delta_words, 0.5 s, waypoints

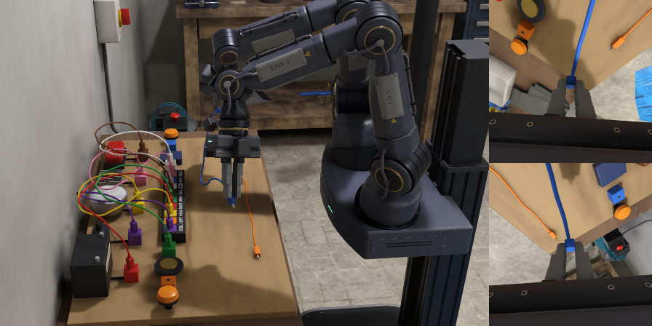R -65 717 1620, -10 90 42, -92 -24 30, 12. L -25 716 1170, -2 89 -45, 84 26 48, 12. Camera 913, 0 48 88, 100 0 0

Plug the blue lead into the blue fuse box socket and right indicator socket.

R left 57 up 24 away 57 tipnear 23 cw 16 tipleft 14 close 12 L left 67 up 25 away 184 tipaway 19 ccw 17 tipleft 19 close 12
